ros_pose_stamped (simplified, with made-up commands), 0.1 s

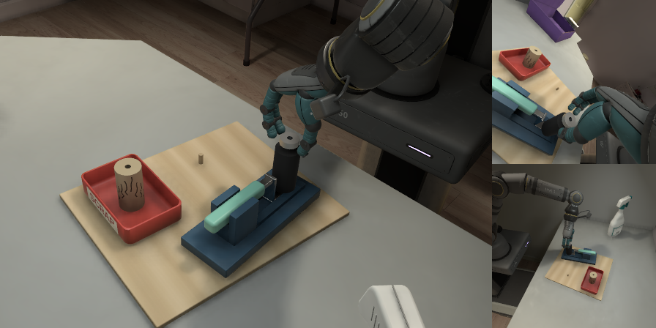R 479 43 871, -1 0 -100, -19 -98 0, 34, tips 13 16 105, 20 62 105, 6 63 105. Camera 918 315 1259, -61 -46 -65, -64 76 6
pose: {position: {x: 0.4794, y: 0.0430, z: 0.8710}, orientation: {x: -0.996, y: 0.093, z: 0.004, w: 0.000}}
gripper: {position: 0.0343}
thumb: {thumb_x: 0.0128, thumb_y: 0.0158, thumb_z: 0.1046}
index: {index_x: 0.0200, index_y: 0.0623, index_z: 0.1052}
middle: {middle_x: 0.0056, middle_y: 0.0631, middle_z: 0.1050}

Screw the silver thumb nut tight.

pose: {position: {x: 0.4793, y: 0.0423, z: 0.8711}, orientation: {x: -0.998, y: -0.061, z: 0.004, w: -0.001}}
gripper: {position: 0.0341}
thumb: {thumb_x: 0.0131, thumb_y: 0.0157, thumb_z: 0.1046}
index: {index_x: 0.0200, index_y: 0.0625, index_z: 0.1051}
middle: {middle_x: 0.0055, middle_y: 0.0637, middle_z: 0.1054}
